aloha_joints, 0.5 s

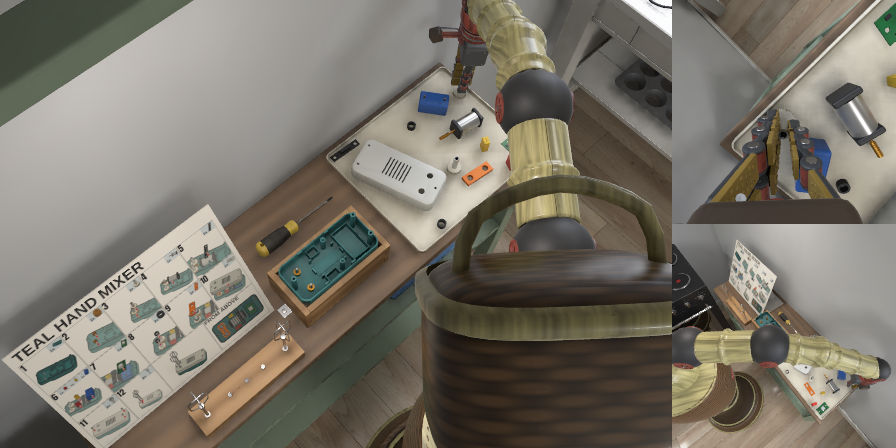R joints 18 58 15 49 0 57 92, 789 -244 54, 1 0 -100, -94 34 -1, 9. Torso joints 312. Base. Camera -38 339 1439, 39 -13 -91, -33 -94 -1
[0.314, 1.018, 0.262, 0.858, 0.004, 0.991, 1.602, 0.07, 0.312, 0.000, 0.000, 0.000]

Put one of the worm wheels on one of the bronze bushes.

[0.297, 0.876, 0.289, 0.965, 0.004, 0.991, 1.619, 0.05, 0.312, 0.000, 0.000, 0.000]
